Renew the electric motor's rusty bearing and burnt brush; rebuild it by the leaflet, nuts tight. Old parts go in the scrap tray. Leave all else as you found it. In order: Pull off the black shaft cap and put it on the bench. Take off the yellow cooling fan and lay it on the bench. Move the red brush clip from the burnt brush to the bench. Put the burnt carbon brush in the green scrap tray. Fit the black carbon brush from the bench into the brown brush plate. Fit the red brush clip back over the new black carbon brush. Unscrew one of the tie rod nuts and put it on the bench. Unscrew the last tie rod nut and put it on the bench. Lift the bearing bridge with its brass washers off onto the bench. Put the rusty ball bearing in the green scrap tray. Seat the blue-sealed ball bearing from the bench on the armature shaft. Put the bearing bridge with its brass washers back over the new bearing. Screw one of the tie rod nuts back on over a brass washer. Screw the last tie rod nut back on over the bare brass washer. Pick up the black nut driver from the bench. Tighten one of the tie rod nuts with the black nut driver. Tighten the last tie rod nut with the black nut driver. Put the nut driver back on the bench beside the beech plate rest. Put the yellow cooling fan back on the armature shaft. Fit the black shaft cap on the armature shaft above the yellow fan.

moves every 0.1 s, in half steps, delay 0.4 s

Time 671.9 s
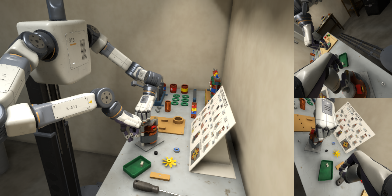C523 R483618421498600499596502528000t513538623i519548625m507544568r490541561l479540555e398564360 L494626466506600497548500588007t518469606i518437608m506457574r490460566l479461559e481588564

L500514500
Ri500502500 L500518500
L500516500
L500510500
hold
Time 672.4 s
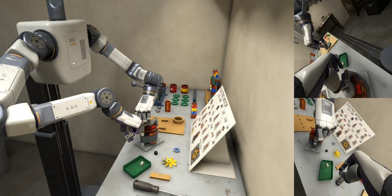C523 R483618421498600499596502528000t513538623i519548625m507544568r490541561l479540555e398564360 L494628466506600497548500588007t518469606i518437608m506457574r490460566l479461559e480588564

hold
Lt500496500i501505500
Lt500495500
Li501505500
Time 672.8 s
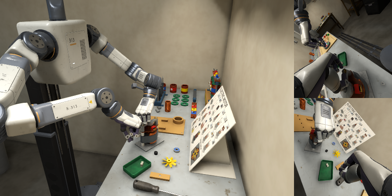C523 R483618421498600499596502528000t513538623i519548625m507544568r490541561l479540555e398564360 L494630466506600497548500588007t518469606i518437608m506457574r490460566l479461559e480589564

Li500505500
Li500505500
Lt500503500i500501500
Lt500499498i501503497m500500499
Ri500503500 Lt500495497i501506496m500500497r500500497l500500497
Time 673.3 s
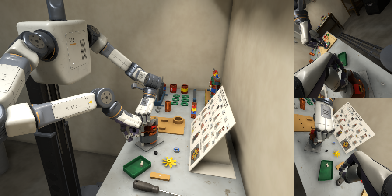C523 R483618421498600499596502528000t513538623i519548625m507544568r490541561l479540555e398564360 L494630466506600497548500588000t518465606i519442608m506457574r490460566l479461559e480589564

Ri500503500 Lt501492496i502508495l501500497
Lm500500497
L502500501500496500500t501492496i502510495m500500497r500500497l501499498
Ri500502500 L499502502500462500500m500500497l500500498
L501502503500420500500m500500497r500500497l500500498e458530531
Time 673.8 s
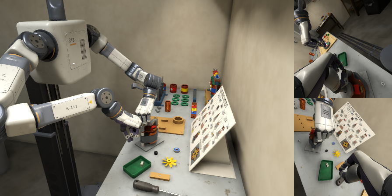C523 R483618421498600499596502528000t513538623i519548625m507544568r490541561l479540555e398564360 L494630466506600497548500588000t518465605i519443608m506457572r490460563l479461557e480589563

L500502504500396500500t500491496m500500497r500500497l500500498
L500502504500390500500
L500502504500388500500m500500497r500499497l500499498e426562481
L500502504500388500500
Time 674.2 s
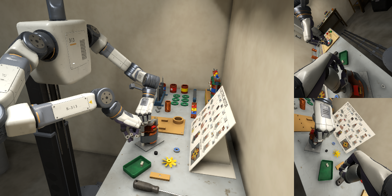C523 R483618421498600499596502528000t513538623i519548625m507544568r490541561l479540555e398564360 L494630466507600499523500597000t518465606i520444608m506456568r490460561l479461555e476592567

L500502504500386500500
L500502504501386498500m500499498r499499499l500499499
L500502504501388498500
L499502504502392501500
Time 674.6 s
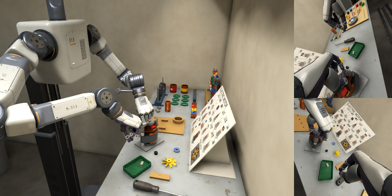C523 R483618421498600499596502528000t513538623i519548625m507544568r490541561l479540555e398564360 L494630466505600503450500587000t517465606i520443608m506456565r491459557l479460552e462603564

L499502504502426501500t501491495r500499499
L499502502502468501500
Ri500503500
Ri500503500 L499502502500500500500
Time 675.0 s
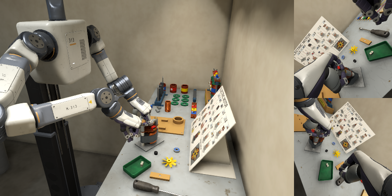C523 R483618421498600499596502528000t513538623i519548625m507544568r490541561l479540555e398564360 L494629467502600506404500527000t518465606i520444608m506455563r490458557l478459551e448611546

hold
L499502502t500495498i500506497
Ri500502500 Lt500499500i500501500
L501502503t500502500i500498500
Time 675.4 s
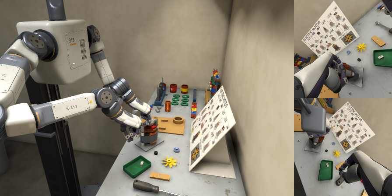C523 R483618421498600499596502528000t513538623i519548625m507544568r490541561l479540555e398564360 L494629467501600507401500513000t519465606i520444608m506455563r490457556l478459551e446612541

Lt500504500i501496500e507498505
Li500496500
Lt500501500i500498500
L501500498500520500500i499498500m500501505r500500503l500501502
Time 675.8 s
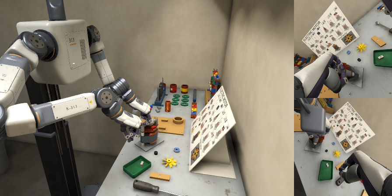C523 R483618421498600499596502528000t513538623i519548625m507544568r490541561l479540555e398564360 L494629467501600507401500513000t519465606i520443608m506455563r490457556l478459551e446612541

L501500496500560500500t499499500m500502507r500501504l500502505
L501500498500594500500i498499499m500502508r500502507l500501504
L502500501500610500500m500500506r500501504e565464600
L502500501498612499500m500499504r500500503l501500502
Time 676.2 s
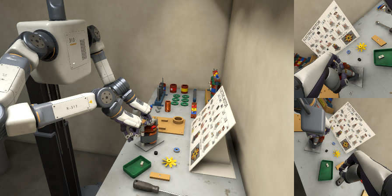C523 R483618421498600499596502528000t513538623i519548625m507544568r490541561l479540555e398564360 L494630467501600507401500517005t518467606i520440608m506456564r490458557l478459552e447612543

L501498498497610501500m500500502r500500502
L499498497499612502500m500499502r500500502l500500502
L500498496499614502500r500500502l500500502
Ri500503500 L501500498499612502500t500496500i501505500r500501502l500501502
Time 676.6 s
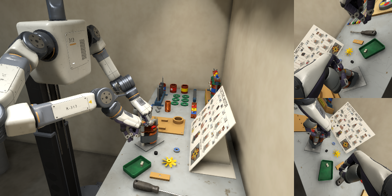C523 R483618421498600499596502528000t513538623i519548625m507544568r490541561l479540555e398564360 L494630467506600505436500577004t518467606i518438608m506457572r490459563l478460556e459605561

Ri500503500 L501500498497610501500e562450483
L501498498497590503500
L499498497497552503500t500501500i499500500
Ri500502500 L500500500499498502500t500499499i500503498m500500499r500500499
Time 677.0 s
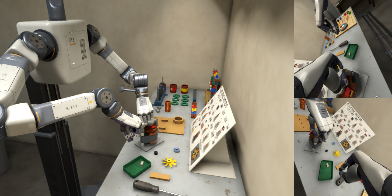C523 R483618421498600499596502528000t513538623i519548625m507544568r490541561l479540555e398564360 L494630466508600501508499600004t518466606i518439608m506456574r490459565l478461559e475593568

L499502502502442501500m500500497r500499498l501499498
L501502503502406501500t500497499i500504499r500500497
L501500503500392500500i501503499m500500497r500500497l501500498e440550518
L501500503498388499500m500500497r500500497l500500498
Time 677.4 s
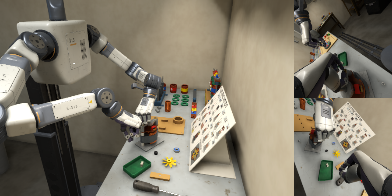C523 R483618421498600499596502528000t513538623i519548625m507544568r490541561l479540555e398564360 L494630466506600497544500590001t518465606i518442608m506456574r490460566l478461559e480589565

L501502503501388498500i501503499r500499498
L499502502501388498500t501497498i500504498m500500498l500499498
L499502502501388498500t501496498i500505498r500499498
L499500502500386500500t501495498m500500498l500499498
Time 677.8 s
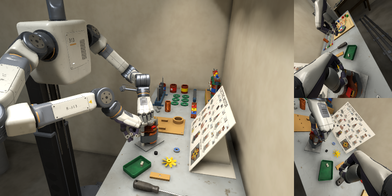C523 R483618421498600499596502528000t513538623i519548625m507544568r490541561l479540555e398564360 L494630466506600502476500597000t517464606i519443607m507456570r490460562l479461557e469597568

L499500502502386501500t501494498i501506498m500500498r499499498
L499500502503406499500t501497499i501503499m500500499r500500499
L499502502503448499500t500500499i500500499m500500501r500500501l500500501
Lt500502499i500498499
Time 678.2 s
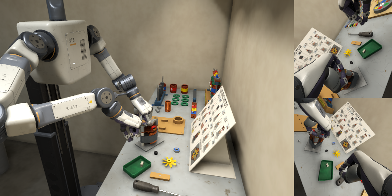C523 R483618421498600499596502528000t513538623i519548625m507544568r490541561l479540555e398564360 L494630467503600505415500553000t517464606i519443607m507456568r490459560l479460555e455609554

L500502500500498500500t500503500i499497500
L500500500
Ri500503500 Lt500501501i499497501m500500502r500500502l501501502
Ri500503500 L501500498500520500500i500498500m500501503r500502503l501502503
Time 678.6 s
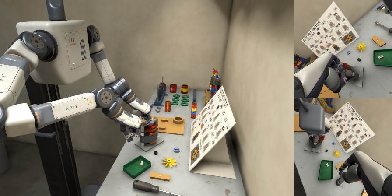C523 R483618421498600499596502528000t513538623i519548625m507544568r490541561l479540555e398564360 L494630467501600507401500513000t517465605i519443607m507456568r490459560l478459555e448612543

L501500498500560500500m500501504r500502503e533486560
L502500501500594500500m500501503r500501503l500500502
Ri500502500 L504500501500610500500m500500502l500500502
L502500501500610500500m500499502
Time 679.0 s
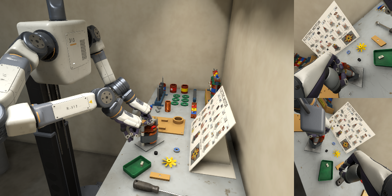C523 R483618421498600499596502528000t513538623i519548625m507544568r490541561l479540555e398564360 L494630467501600506401500517004t517467606i518440608m507456570r490459562l479460557e449611544

L499500497499612502500r500500501
L498500495499612502500
L500498496497612501500
L501498498497610501500t500495500i500505500
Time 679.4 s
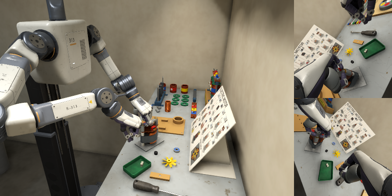C523 R483618421498600499596502528000t513538623i519548625m507544568r490541561l479540555e398564360 L494630467506600505436500577004t517467606i518439607m507457573r490460565l479461559e460605561

L503498499499610502500
L501498498497592501500
L501498498497552501500t500502499i500501499
L498502499499498502500t501499498i501503498m500500499r500499499l500500499
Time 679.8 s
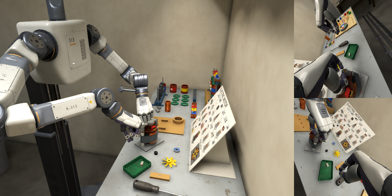C523 R483618421498600499596502528000t513538623i519548625m507544568r490541561l479540555e398564360 L494630466508600500508499600003t517466606i518440608m507456574r490460566l479461559e475592568

L499502502501442503500m500500497r500500498l500500498
L500502504500406500500r500500497l501500497e454538530
L500500504500390500500t500496499i500504499m500500497r500500497
L499500502500388500500t500496499i500505498m500500497r500500497l501499498
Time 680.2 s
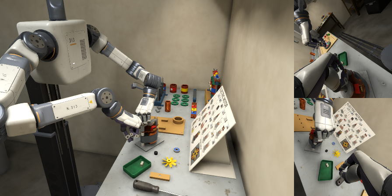C523 R483618421498600499596502528000t513538623i519548625m507544568r490541561l479540555e398564360 L494630466507600497544500590000t517464606i519443607m507456574r490460566l479461559e481587565

L501500503500386500500m500500497l500499498
L501502503501386498500t501495497i501506497m500500497r500499498
Ri500503500 L501502503501388498500t502494497i501506497m500500497r500499498l500499498
Ri500503500 L501502503501386498500t501493497i501507497r499499498
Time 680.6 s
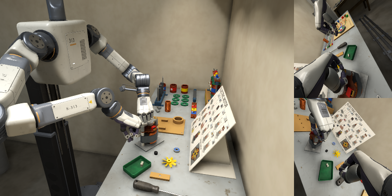C523 R483618421498600499596502528000t513538623i519548625m507544568r490541561l479540555e398564360 L494630466506600502477499597000t517464606i518443607m507456570r490460562l479461556e471596568

L499500502500386500500t502492497m500499498r499499498l500499498
Ri500502500 L499500502500406500500t501492496i501508496m500499498r500499498
L499502502501448498500t502491495i502509495m500499498r500499498l500499498
L500502500503482499500
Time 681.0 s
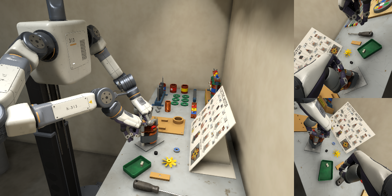C523 R483618421498600499596502528000t513538623i519548625m507544568r490541561l479540555e398564360 L494630467503600506415500553000t517464606i519443607m507456566r490459560l479459554e457608555

hold
Lm500500499r500499498l500500499
Lt501492496i501507496r500499499
Ri500503500 Lt500497499i500503499
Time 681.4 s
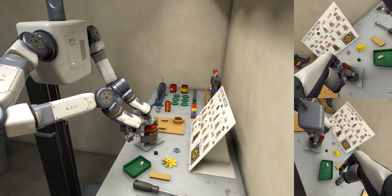C523 R483618421498600499596502528000t513538623i519548625m507544568r490541561l479540555e398564360 L494629467501600507401500513000t517464606i519444608m507455564r490458557l478458552e450611544

Ri500503500 Lt500501500i500499500m500500501r500501501l500500501
Lt500503500i500497500
Ri500502500 L500502500
Lt500503500
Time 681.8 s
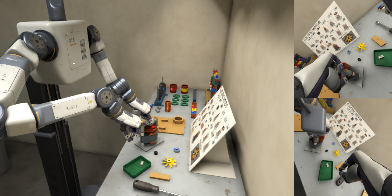C523 R483618421498600499596502528000t513538623i519548625m507544568r490541561l479540555e398564360 L494629467501600507401500513000t518464606i519444608m507455563r490457556l478458551e451611543

L500500500500504500500t500501500i499498500m500501504r500501504l500500501
L500500500500538500500i499498500m500500506l501503503
L503500499500580500500m499500506l501501503
L504500501500604500500m499500505r500500502l501503504e557466599
L503498499497612501500t500500501m500500502r500500502
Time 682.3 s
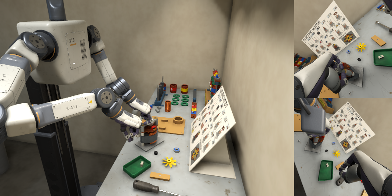C523 R483618421498600499596502528000t513538623i519548625m507544568r490541561l479540555e398564360 L494630467501600507401500513004t518467606i519441608m507455564r490458557l478458552e450611543

Ri500503500 L501498498497612501500m500500502r500500502l501501503
Ri500503500 L501500498497612501500m500500502r500500502
L501500498499612502500r500500502
Ri500502500 L501498498497612501500t500496500i500505500m500501502r500500503l500499502
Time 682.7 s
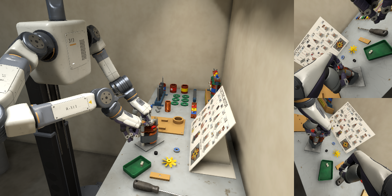C523 R483618421498600499596502528000t513538623i519548625m507544568r490541561l479540555e398564360 L494630467505600507422499562005t518467606i518439608m506456571r490459562l479461556e460605560

L499498497497612501500t500495500
L501498498497608501500i501505500
L501498498497572501500t500501500i500501500
L501500498499528502500t500500498i501503498m500500499r500500499l500500499
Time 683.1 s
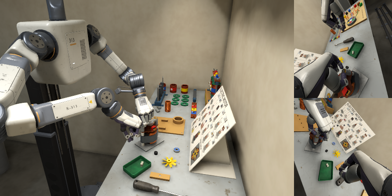C523 R483618421498600499596502528000t513538623i519548625m507544568r490541561l479540555e398564360 L494630466507600502488499599005t518467607i518439608m506456573r490460564l479461558e475592569

L500502500501468503500t500499497i500504497m500500497r500500497l500500498
L501500503502420501500t500497498l500500497e463530529
L500500504500396500500i500503499m500500497r500500497
Ri500503500 L500500504498390499500i501504499m500500497r500500497l500500498
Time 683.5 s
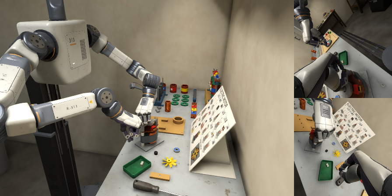C523 R483618421498600499596502528000t513538623i519548625m507544568r490541561l479540555e398564360 L494629466507600496547500588000t518464607i518442608m506457574r490459566l479461560e482585565

Ri500503500 L501500503498388499500t501496499i501505498m500500497l500500498
L501500503500386500500i501506497m500500497r500500497l501499498
Ri500502500 L501500503501386498500t501495498i501507497m500500497l501499498
L501502503501388498500t501494497i501507496m500500497r499500497l500499498
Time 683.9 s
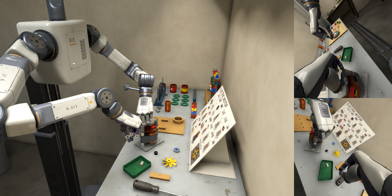C523 R483618421498600499596502528000t513538623i519548625m507544568r490541561l479540555e398564360 L494630466507600501496499600000t517464605i518442608m506457571r490460563l479461557e474593569

L499502502501388498500m500500497l500500498
L499502502502392501500t501494497i501505497
L497502501502426501500t500498499i500502499m500500501r501500500l501500500
Lt501501500i500499501r501500501l501500501
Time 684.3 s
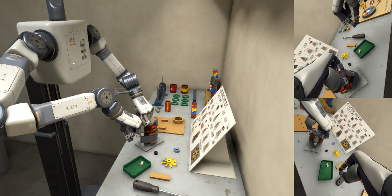C523 R483618421498600499596502528000t513538623i519548625m507544568r490541561l479540555e398564360 L494629467505600505426500568000t517464606i518443608m506457567r491460560l479460554e460605558

Lt501503500i500496500
Lr500500501l500500501
Ri500503500 L500500500i499497500m500500501
Ri500503500 L500498500500504500500m500500504r499500502l500501502
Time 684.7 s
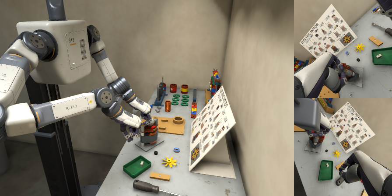C523 R483618421498600499596502528000t513538623i519548625m507544568r490541561l479540555e398564360 L494629467501600506401500513000t517465606i519444607m506457565r490460558l479460553e452610544

L501500498500538500500m500500506l500502503
Ri500502500 L503500499500580500500i500499500m500500503r500500502e541478578
L504500501500604500500m500500502r500500502l501501502
L504500501500610500500m500500502r500500502l501500502
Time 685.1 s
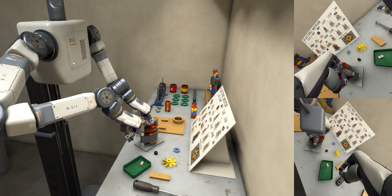C523 R483618421498600499596502528000t513538623i519548625m507544568r490541561l479540555e398564360 L494630467501600507401500513004t518467606i518440607m506457567r491460560l479460554e452610544

L501500498497612501500r500500502
L500500496497612501500m500500502r500500502
L500498496497612501500r500500502l500500501
L499498497499612502500t500496500i500504500r500500502
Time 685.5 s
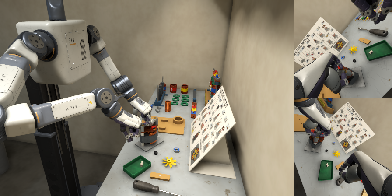C523 R483618421498600499596502528000t513538623i519548625m507544568r490541561l479540555e398564360 L494630467504600506422500562005t518467606i518439608m507457571r490460562l479462557e461604560

L501498498499612502500
L501498498497606501500t500496500i501505500l500499501
Ri500503500 L501498498497572501500i501505500
Ri500503500 L499498497497528501500i500500499
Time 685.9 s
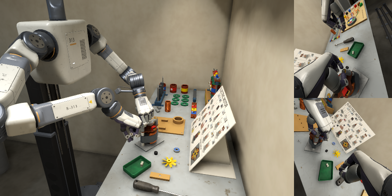C523 R483618421498600499596502528000t513538623i519548625m507544568r490541561l479540555e398564360 L494630466507600502488499599005t518467606i518439608m507457574r490460565l479462559e476591569

L499502502499468502500t500502500i500501499
Ri500502500 L501502503500422500500t500498498i500503498m500499498r500500498l500500498
L500502504500396500500m500500497r500500497e451544526
L501500503500388500500t501497498i501505498m500500497l500500497
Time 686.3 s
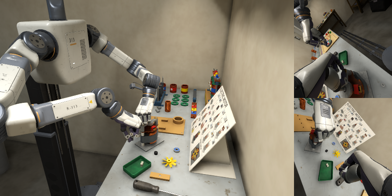C523 R483618421498600499596502528000t513538623i519548625m507544568r490541561l479540555e398564360 L494629466507600497547500588000t518464606i519443608m507457574r490460566l479461560e483584565

L501500503500386500500t501497499i501506498m500500497r500500497
L501500503500388500500t500496499i501507497m500500497r500500497l501499498
L501500503500388500500t500495498m500500497l501499498
L500500504501386498500t500494497i501508496m500500497r500500497l501499498
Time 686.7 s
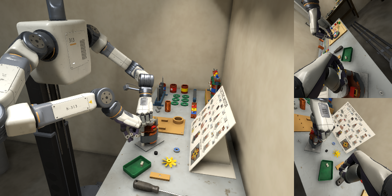C523 R483618421498600499596502528000t513538623i519548625m507544568r490541561l479540555e398564360 L494630466507600501496500600000t517464605i518442608m507457572r490460564l479461558e475592570

L499502504501386498500m500500497l500500498
L499502502501392498500m500500497r500499497l500500498
L497500501502426501500m500500497l500500498
Ri500503500 L499500502502468501500
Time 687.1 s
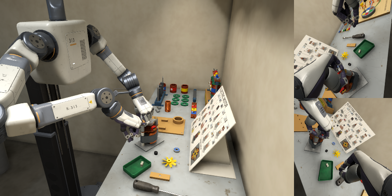C523 R483618421498600499596502528000t513538623i519548625m507544568r490541561l479540555e398564360 L494629467504600505426500568000t518464606i518443608m507457568r491460561l479460555e462605559

Ri500503500 Lm500499498r499499499l500499498
hold
Ri500502500
Lt500496499i501504498
